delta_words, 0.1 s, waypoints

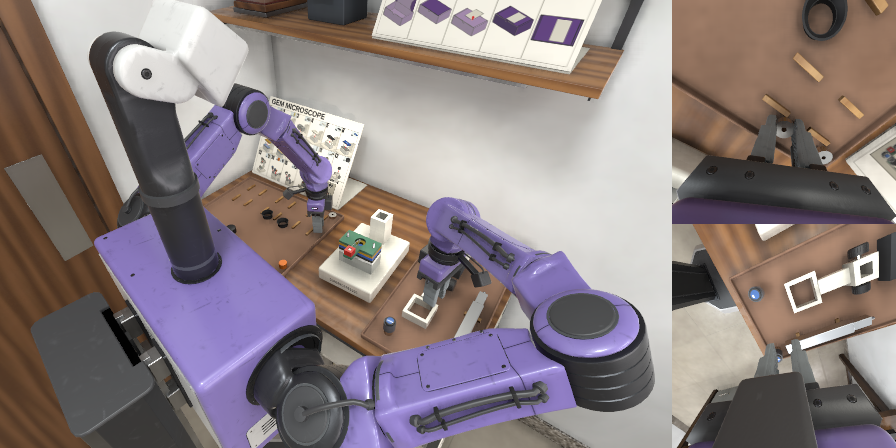R 209 641 525, 0 100 0, 72 0 70, 22. L -59 789 933, 0 100 0, 11 0 99, 24. Base. Camera 812, 0 64 77, 100 0 0

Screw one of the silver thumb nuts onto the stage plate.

R right 1 L up 27 tipleft 1 close 8 B500500499
